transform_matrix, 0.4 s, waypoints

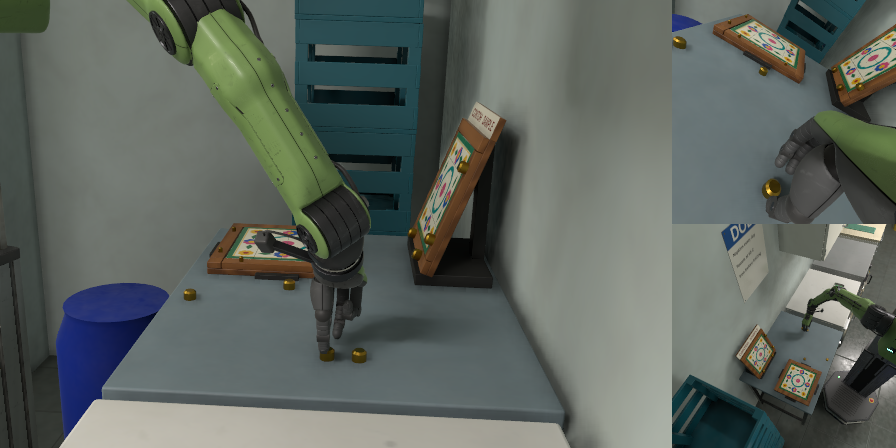R 3 -586 875, 0 4 -100, 99 11 0, 33, tips 15 23 124, 24 71 125, 7 71 125, -10 40 66. Base. Camera -822 -852 1283, 92 29 -27, 31 -95 3
matrix: -0.107 0.994 -0.002 0.003 0.993 0.107 0.045 -0.586 0.045 0.003 -0.999 0.875; gripper: 0.033; thumb: 0.015 0.023 0.124; index: 0.024 0.071 0.125; middle: 0.007 0.071 0.125; ring: -0.010 0.040 0.066
base: 0.000 0.000 0.000

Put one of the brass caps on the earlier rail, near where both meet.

matrix: -0.071 0.997 0.003 0.003 0.997 0.071 -0.003 -0.585 -0.003 0.003 -1.000 0.856; thumb: 0.015 0.024 0.124; index: 0.023 0.070 0.126; ring: -0.010 0.040 0.067
